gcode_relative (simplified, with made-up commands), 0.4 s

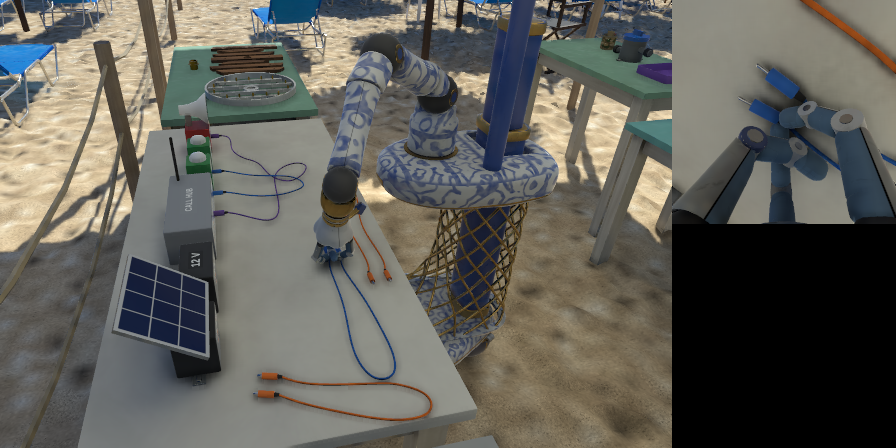R 443 323 8, 2 -31 -95, -6 95 -31, 13, tips 0 28 102, 8 0 137, -8 0 137. Base. Camera 656 1270 735, -20 -82 -54, -97 23 1

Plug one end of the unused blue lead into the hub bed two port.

G91 G1 X27.4 Y-57.3 Z47.2 A0.3 B0.0 C14.9 S11.2
